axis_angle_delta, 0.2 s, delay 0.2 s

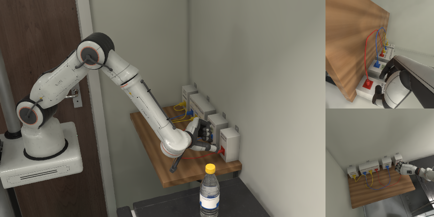R 724 -138 87, 89 0 -45, 0 100 0, 12, tips 24 43 155, 24 91 157, 9 61 105, -14 57 93, -30 55 83. Base. Camera 176 -1283 936, 24 85 -47, 95 -30 -4

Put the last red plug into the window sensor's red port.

position: -1.5 -2.2 1.9; gripper: 2.5; thumb: -0.1 -0.8 -0.1; index: -0.1 0.8 -0.1; middle: 0.0 0.1 0.0; ring: 0.0 0.0 -0.1; little: 0.0 0.1 0.1
base: 0.0 0.0 0.0
